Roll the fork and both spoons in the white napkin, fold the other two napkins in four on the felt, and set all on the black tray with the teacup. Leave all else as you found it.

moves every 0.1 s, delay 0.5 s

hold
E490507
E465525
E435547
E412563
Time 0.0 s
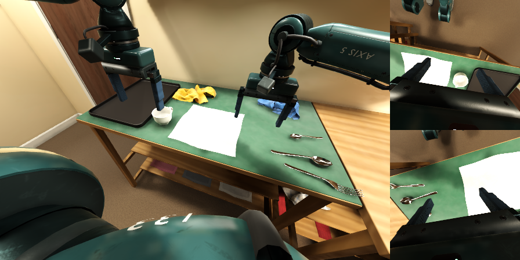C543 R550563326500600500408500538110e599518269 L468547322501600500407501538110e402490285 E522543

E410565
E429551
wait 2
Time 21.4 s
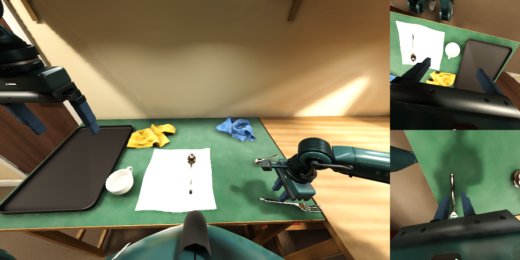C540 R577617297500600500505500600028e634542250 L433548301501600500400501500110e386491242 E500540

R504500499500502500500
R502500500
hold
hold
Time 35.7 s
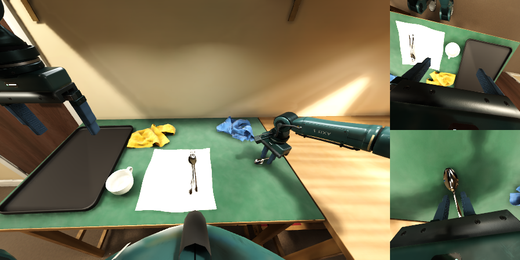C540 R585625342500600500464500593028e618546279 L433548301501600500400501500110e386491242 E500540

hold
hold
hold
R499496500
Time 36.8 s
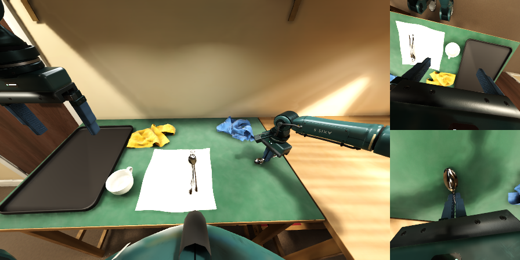C540 R585623342500600500464500593005e618544279 L433548301501600500400501500110e386491242 E500540

R495494498500504500500
R493496499500504501500
R490498499500505501500
R488499498500507500500
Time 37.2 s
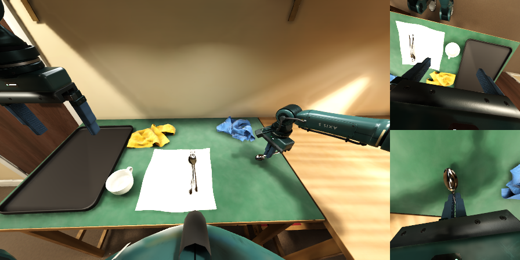C540 R584615342500600500467500594005e619542278 L433548301501600500400501500110e386491242 E500540

R487498497500509500500
R485498497500510500500
R482498497500511500500
R480498497500512500500
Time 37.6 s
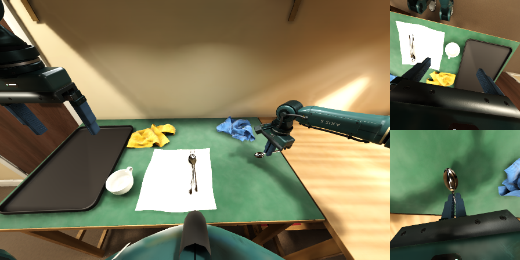C540 R581613341499600500474500596005e619541278 L433548301501600500400501500110e386491242 E500540

R479498497500513500500e492496509
R478499497500514500500
R476499497499515500500
R475499496500516500500
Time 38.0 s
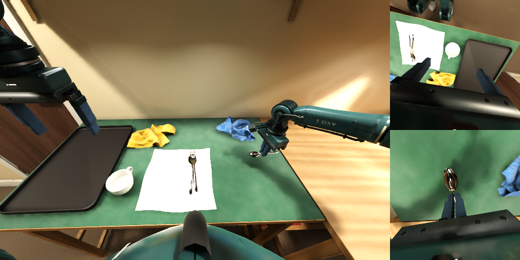C540 R575612340500600500486500599005e617541280 L433548301501600500400501500110e386491242 E500540

R474499496500517500500
R474499496500517500500
R473499496500518500500
R472499496500519500500
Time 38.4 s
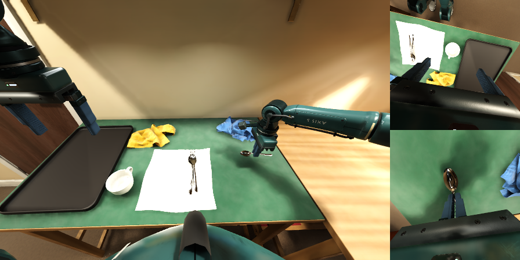C540 R565612338500600500507500600005e613540284 L433548301501600500400501500110e386491242 E500540

R471499496500518500500
R471499496500518500500
R471499497500519500500
R471499497500519501500e481497512
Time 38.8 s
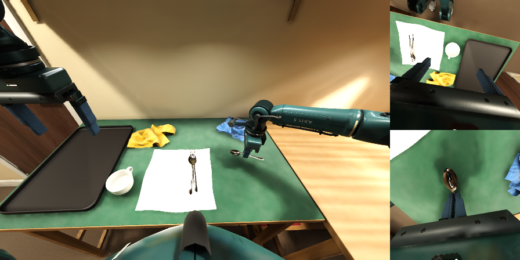C540 R554611337500600500533500595005e608540289 L433548301501600500400501500110e386491242 E500540

R472499496500518501500
R473498496500518500500
R473499496500518500500
R473499497500518500500
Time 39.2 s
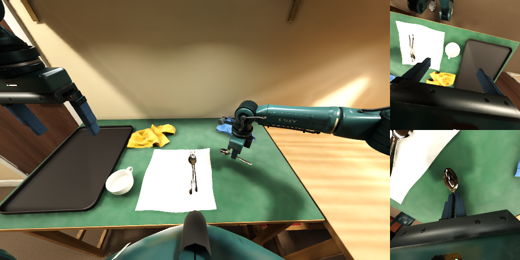C540 R539611335500600500561500579005e600541294 L433548301501600500400501500110e386491242 E500540

R474499497500517500500
R475500497500516500500
R477500497500515500500
R478499497500514500500
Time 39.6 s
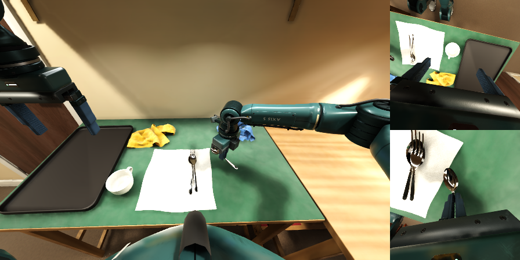C540 R529610333500600500578500562005e592540299 L433548301501600500400501500110e386491242 E500540

R479499497500514500500
R481500498500513500500
R484500498500511500500
R486500498500509500500
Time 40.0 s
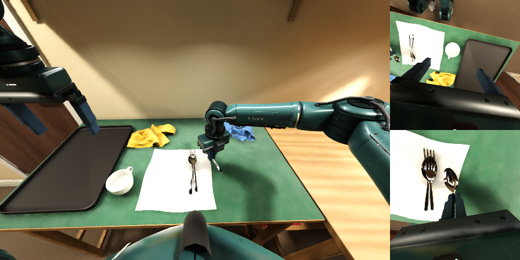C540 R517610332500600500591500541005e583541302 L433548301501600500400501500110e386491242 E500540

R487499499500508500500
R489499499500507500500
R492500499500506500500
R495501500500504500500
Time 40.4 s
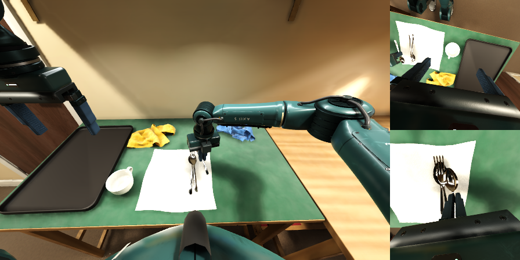C540 R508610331500600500598500521005e576541304 L433548301501600500400501500110e386491242 E500540

R496502500500502500500
R497504500501502500500
R498508500501502500500
R499510500
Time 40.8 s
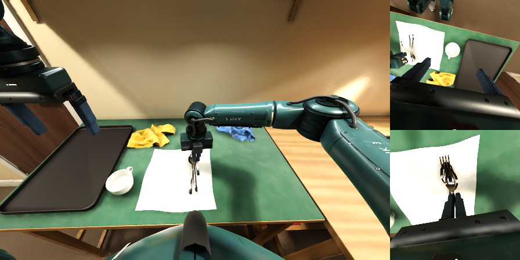C540 R503609331500600500600500509005e572542305 L433548301501600500400501500110e386491242 E500540

R499512500500501500500
R498513500500502500500
R498513500
R499511500
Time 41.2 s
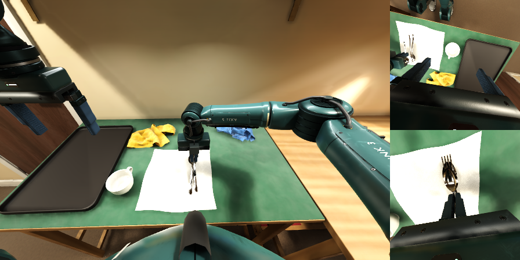C540 R501611331500600501600500505005e571543305 L433548301501600500400501500110e386491242 E500540

R500508500
R500506500500501500500
hold
hold
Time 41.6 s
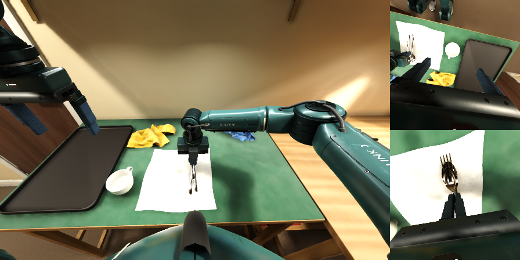C540 R501616331500600500600500503005e569546305 L433548301501600500400501500110e386491242 E500540

hold
R500500500500500500523
hold
hold
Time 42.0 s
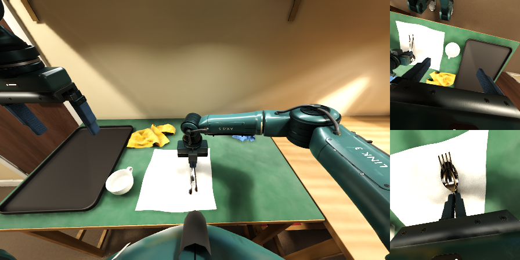C540 R501620331500600500600500502005e569547305 L433548301501600500400501500110e386491242 E500540

hold
hold
hold
hold
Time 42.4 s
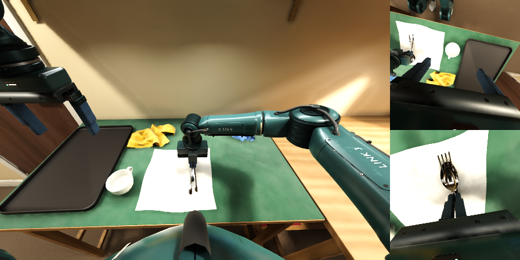C540 R501620331500600500600500502014e569547305 L433548301501600500400501500110e386491242 E500540

hold
R500495500
R500489499
R500483499
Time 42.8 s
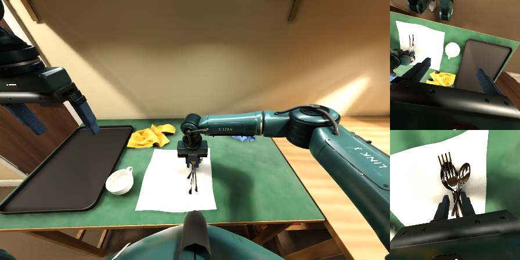C540 R501620331500600500600500502028e569547305 L433548301501600500400501500110e386491242 E500540

R501480499
R501482498
R501487498
R503494495500501500500
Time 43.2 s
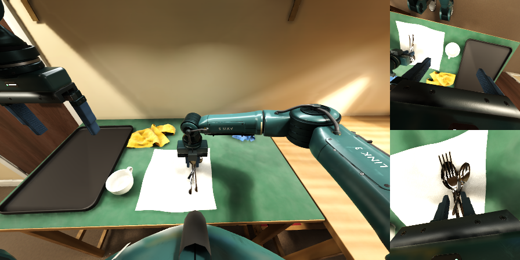C540 R501618330500600500600500502028e569546305 L433548301501600500400501500110e386491242 E500540

R504500491
R506503486
R508505481
R511507476e515499497
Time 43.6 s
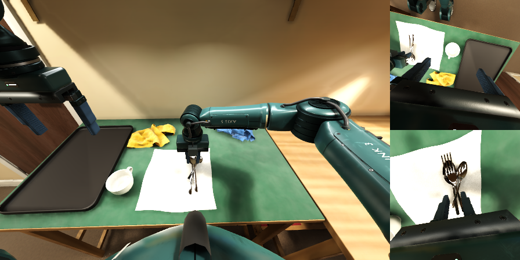C540 R501610330500600500600500502028e571542305 L433548301501600500400501500110e386491242 E500540

R513508473499501500500e515498497
R513508471e516500496
R513507471
R513507472
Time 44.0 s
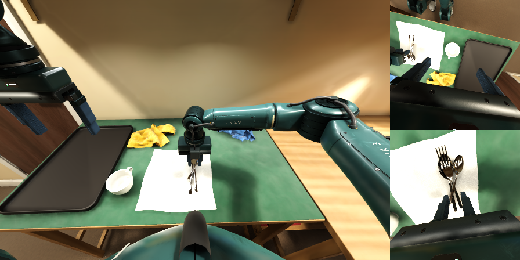C540 R504611324500600501600500501028e575542304 L433548301501600500400501500110e386491242 E500540

R512508473
R511507476
R509506479
R506504486500501500500
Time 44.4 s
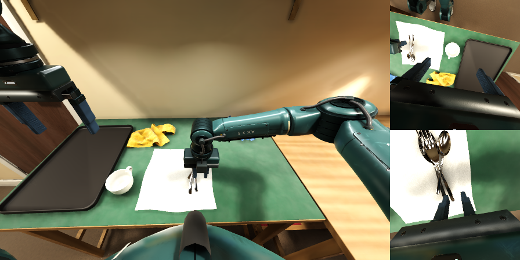C540 R509614311500600500600500500028e582542302 L433548301501600500400501500110e386491242 E500540

R504503491
hold
R501500498
hold
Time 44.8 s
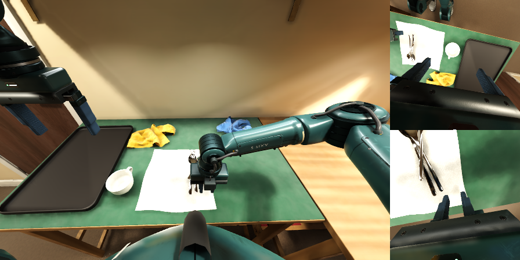C540 R514618301500600500600500500028e587544301 L433548301501600500400501500110e386491242 E500540

hold
R500500501
L499500500
L495500501501501499500
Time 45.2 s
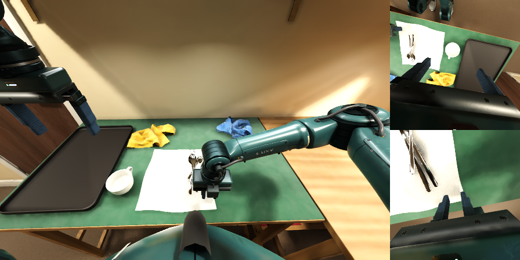C540 R515618298500600500600500499028e588544300 L433548301501600500400501500110e386491242 E500540

L491499502501502498500e494506493
L486499502502503497500e493508490
L482499502503505496500e490511487
L478499502503506496500e487515486
L475501503504507495500e485520486
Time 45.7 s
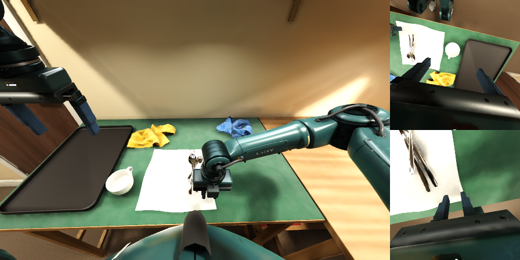C540 R515618298500600500600500499028e587544300 L433548301501600500400501500110e385492242 E500540

L473505503504509494500e484525485
L473508502505512493500e484529485
L473511502506514493500e484533486
L476516503506517493500e485537490
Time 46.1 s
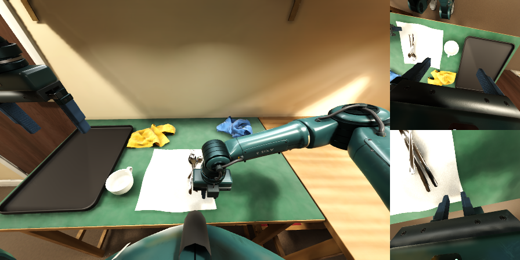C540 R515618298500600500600500499028e588544300 L426548302507600504400506507110e380497237 E500540

L481521505506519492500e487539496
L486526507507522492500e488545500
L493529509509525492500e491546505
L502531512510529492500e494545513
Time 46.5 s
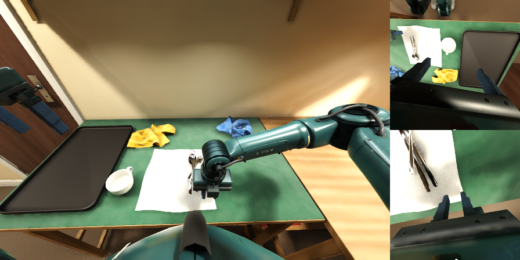C540 R515618298500600500600500499028e588544300 L414550304518598509404515523110e373510230 E500540

L512532516510532494500e498546521
L521532519511534495500e502544529
L529530522513537495500e507538535
L536525523514539497500e511531540
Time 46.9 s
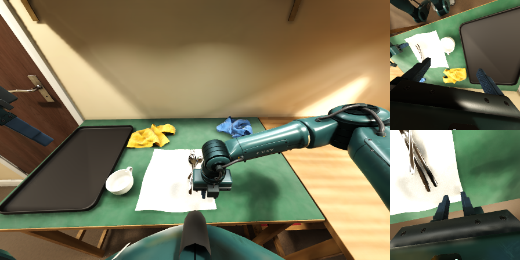C540 R515618298500600500600500499028e588544300 L407560306533593512418522553110e368530230 E500540

L542521523514540499500e515523544
L547517523515542500500e519517547
L547513523515542501500e522508548
L544508522515540503500e524500546
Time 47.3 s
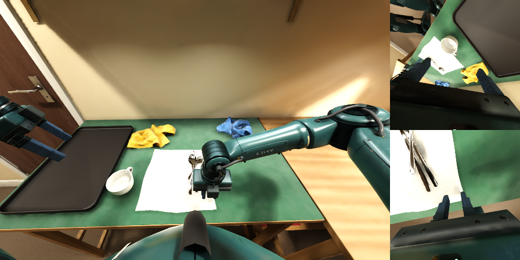C540 R515618298500600500600500499028e588544300 L413573314548588507457517589110e369549243 E500540

L539503522515538505500e526495544
L534499522514535507500e526488540
L530497521513533508500e525482535
L526495519512532509500e525478531
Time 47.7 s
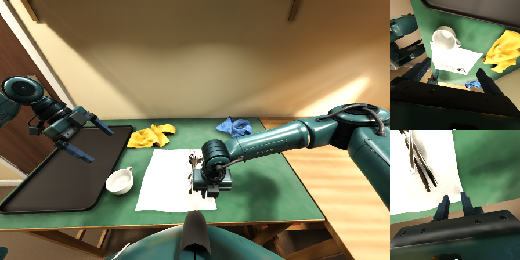C540 R515618298500600500600500499028e588544300 L435583325549587493525493596110e378556263 E500540

L522493517511530510500e525478527
L519492516510527510500e523477522
L515492514509523510500e521477518
Re501499500 L511491513507520510500e519479514
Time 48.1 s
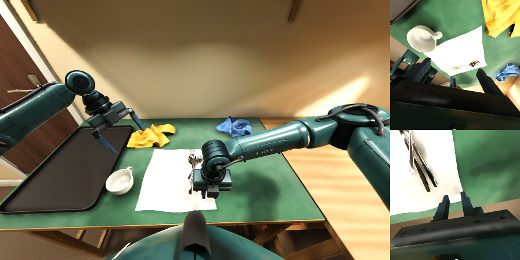C540 R515618298500600500600500499028e588544300 L449583333537592489569481570110e389551281 E500540

L508491511506517509500e517482511
L506492509505514508500e515484509
L505493508504511506500e510487505
L503494506503508504500e509491505
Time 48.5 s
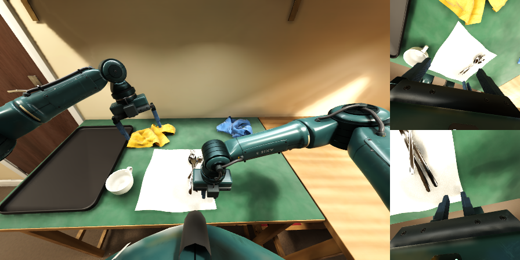C540 R515618298500600500600500499028e587544300 L459580341518598492594485531110e400541292 E500540

L502497503501504503500e505495502
hold
hold
L500500500500500500500
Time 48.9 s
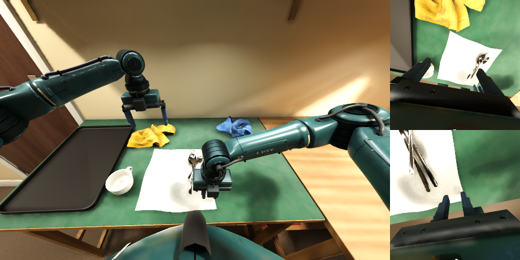C540 R515618298500600500600500499028e587544300 L462577346503600499600497504110e407534296 E500540

hold
hold
R499500502500501500500
R497500504500502500500
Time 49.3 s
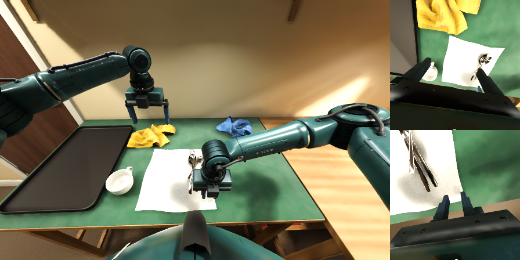C540 R515618298500600500600500499028e587544300 L463576347500600500600500500110e408532297 E500540

R493499508500505500500
R490499513500507500500
R488499516500509500500
R486498518500511500500
R485498520500512500500
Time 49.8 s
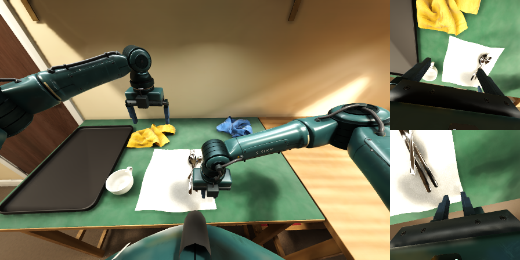C540 R515618299500600500600500498028e587544301 L463576347500600500600500500110e408532297 E500540

R484498521500512500500
R484498521500512500500
R485498520500512500500
R487499517500510500500
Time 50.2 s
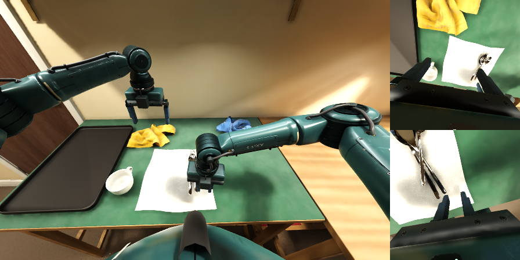C540 R509617306500600500599500484028e582545302 L463576347500600500600500500110e408532297 E500540

R489499515501509500494
R492499512501507500500
R494499508500504500500
R497500504500502500500
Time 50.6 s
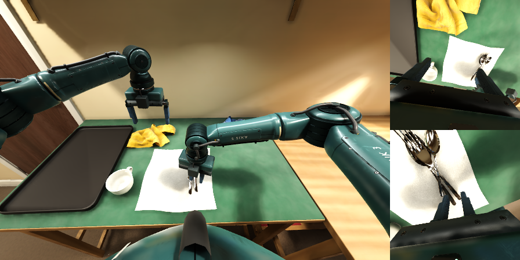C540 R503616315500600500594500466028e575545304 L463576347500600500600500500110e408532297 E500540

hold
R500500500
hold
R500500500
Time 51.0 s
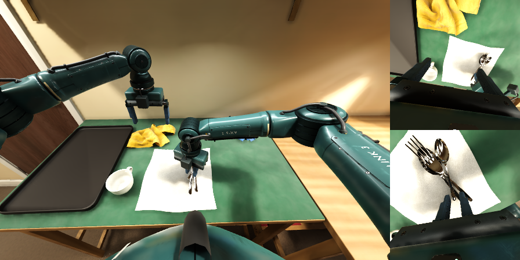C540 R499616320500600500590500456022e570546305 L463576347500600500600500500110e408532297 E500540

R500502500
R500506500
R500510500
R500512500
R500511500
R500509499
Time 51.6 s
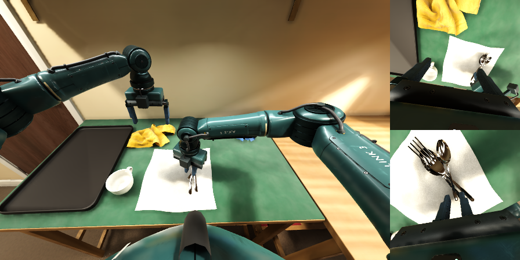C540 R499616320500600500590500456022e570546305 L463576347500600500600500500110e408532297 E500540

R499505500
hold
R500500500
hold
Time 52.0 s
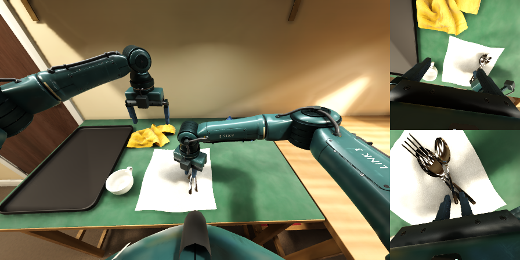C540 R499621320500600500590500456022e570549305 L463576347500600500600500500110e408532297 E500540

hold
hold
R500500500500500500478
hold
hold
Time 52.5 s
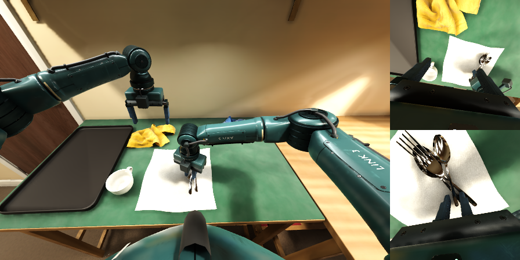C540 R498622320500600500590500456022e569549304 L463576347500600500600500500110e408532297 E500540

hold
hold
hold
hold
hold
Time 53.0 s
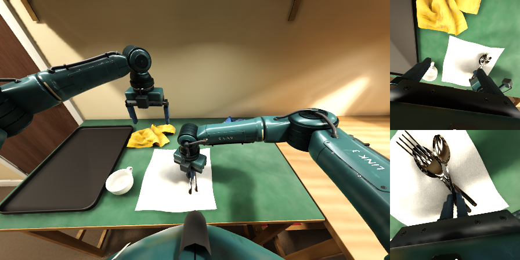C540 R498622320500600500590500456008e569549304 L463576347500600500600500500110e408532297 E500540

hold
R500497500
R500493500
R500489500
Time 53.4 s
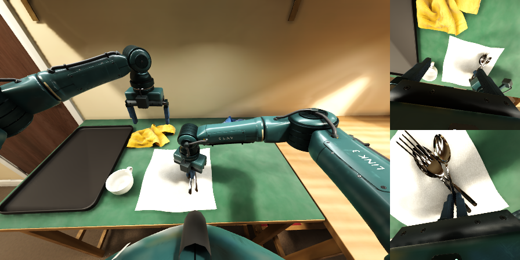C540 R498622320500600500590500456008e569549304 L463576347500600500600500500110e408532297 E500540

R500486500500499500500
R500484499500498500500e501488501
R499485499
R499488499500499500500
R499492498500498500500
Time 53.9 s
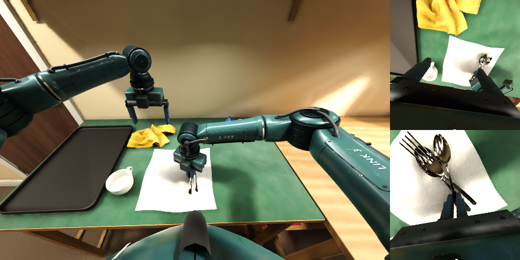C540 R498620320500600500590500456008e570548305 L463576347500600500600500500110e408532297 E500540

R499496497500496500500
R498499495500495500500
R497501492501493500500
R497501489501491500500
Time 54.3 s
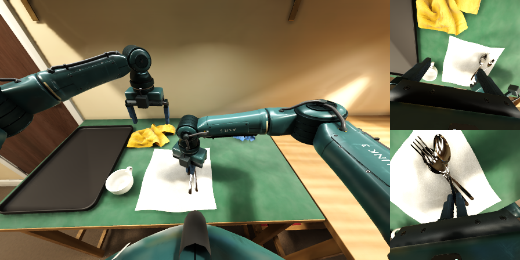C540 R498613320500600500591500458008e570543305 L463575347500600500600500500110e408532297 E500540

R496501487501489500500
R496502485501488499500
R495502484501487499500
R495502485502488500500
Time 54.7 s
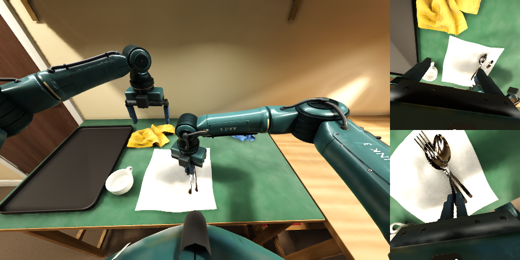C540 R497612318500600501594500465008e570543305 L463575347500600500600500500110e408532297 E500540

R496502487502489500500
R497502488501490500500
R498503491501493500500
R498504494501495500500
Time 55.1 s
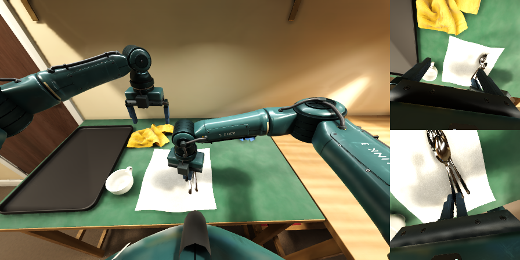C540 R495613311501600502598499482008e568543305 L463575347500600500600500500110e408532297 E500540

R499505497
R500507498501498500500
R501511499
R501513499
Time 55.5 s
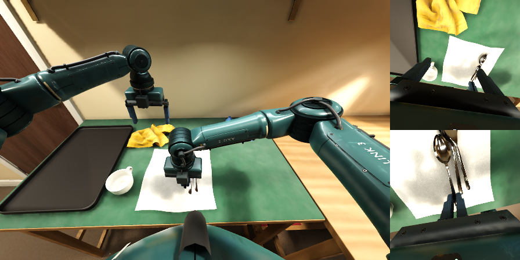C540 R494614306501600505600500497008e567543305 L463575347500600500600500500110e408532297 E500540

R501513500501500500500
R500512499
R500510499
R501506500
